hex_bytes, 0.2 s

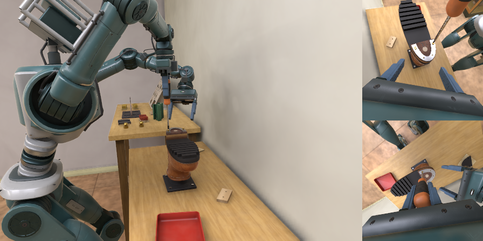R -58 99 892, 0 100 2, 10 -2 100, 27. L -9 214 974, -17 82 -55, -95 0 30, 90. Base. Camera 469, -1 23 97, 100 3 0

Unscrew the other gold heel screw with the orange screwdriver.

7FF802823804802BFEFFF8008008008008008002F3800800800
